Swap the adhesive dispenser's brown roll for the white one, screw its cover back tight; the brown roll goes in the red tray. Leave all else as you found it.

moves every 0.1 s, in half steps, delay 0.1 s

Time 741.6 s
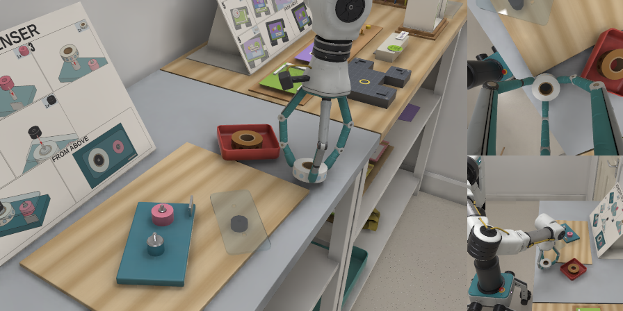C534 R537641453493599489504512599054t500468699i530518699m471518699e620539492

R459414460507500495500m513491497
R432438438507500495500
R412466421507500495500
R402484414507500495500e358496477
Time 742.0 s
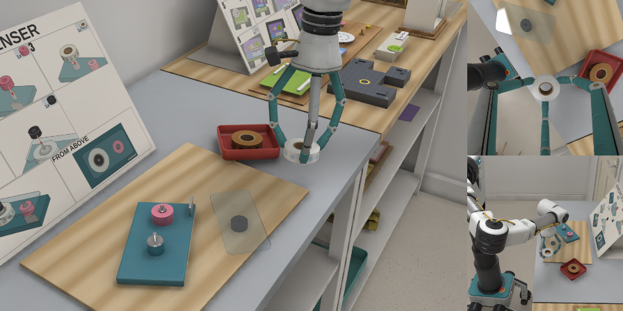C534 R530628447495600492504508600054t500468699i530518699m471517699e612535492

R399494411509500495500
R399496411509500495500
R399498411509500495500
R399498411508500497500
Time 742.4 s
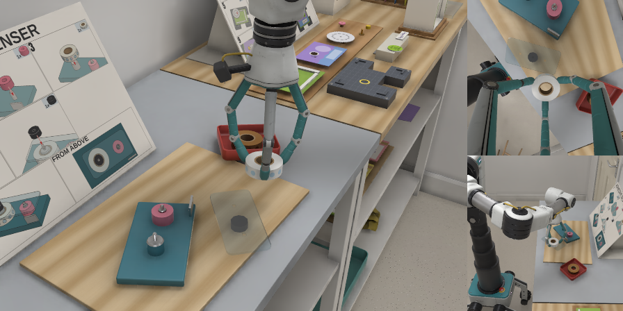C534 R513627433499600497504503600054t500468699i529518699m471517699e586535487

R399498411505500498500
R401498411
R401498411
R403498412
